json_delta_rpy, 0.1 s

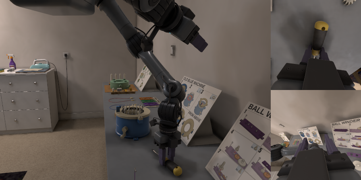R 435 -72 479, 59 71 -39, 58 -70 -41, 58. L 379 31 17, -1 0 -100, -87 -50 1, 29. Base. Camera 322 -689 473, -9 97 -23, 100 10 1

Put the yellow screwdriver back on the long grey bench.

{"left": {"position": {"x": 0.5, "y": -0.2, "z": -0.7}, "grip": 0.60}}
